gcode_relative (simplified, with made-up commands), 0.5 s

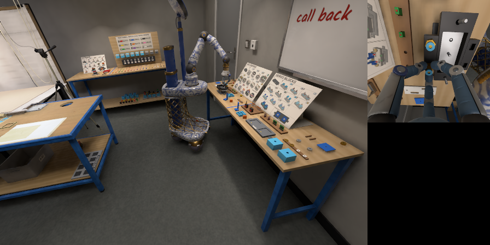R 421 65 802, 0 2 -100, -100 5 0, 11, tips 0 -12 146, 12 6 146, -13 8 146. Base. Camera 429 -1674 1392, -25 81 -53, 97 24 -9

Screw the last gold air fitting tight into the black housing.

G91 G1 X-0.2 Y-0.3 Z-0.3 A0.1 B-0.1 C-6.8 S7.8
M100 (thumb) 1.0 -11.1 4.4
M100 (index) 11.2 5.5 6.4
M100 (middle) -11.2 9.7 7.2
M100 (base) -0.1 -0.2 0.0
